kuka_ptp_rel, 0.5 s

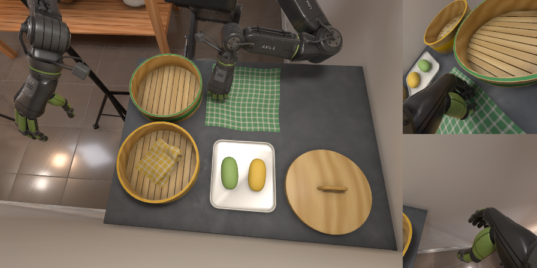R joints 101 33 -86 73 52 -77 62, 687 -238 237, 23 -8 -97, 91 -34 25, 69, tips 15 4 125, 21 89 125, 4 89 125, -12 90 122, -27 91 108. L joints 61 46 -67 130 55 -93 63, 375 130 19, -24 5 -97, -94 22 25, 13, tips 15 -34 124, 22 -62 126, 4 -62 126, -13 -60 121, -28 -62 109. Torso joints 382. Base. Camera 803 195 742, -31 -11 -94, -22 98 -4

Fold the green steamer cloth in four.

R: PTP_REL {A1 -0.38, A2 -0.39, A3 -0.96, A4 17.72, A5 2.53, A6 -6.34, A7 9.17}
R: GRIP(68.9)
L: PTP_REL {A1 1.97, A2 10.07, A3 6.33, A4 5.87, A5 5.56, A6 0.16, A7 -0.92}
L: GRIP(68.2)
L: SET_thumb({thumb_x -0.1, thumb_y 30.4, thumb_z 0.1})
L: SET_index({index_x -1.4, index_y -17.8, index_z -3.2})
L: SET_middle({middle_x 0.0, middle_y -22.7, middle_z -1.3})
L: SET_ring({ring_x -0.1, ring_y -29.3, ring_z 0.1})
L: SET_little({little_x 0.2, little_y -26.1, little_z 0.1})
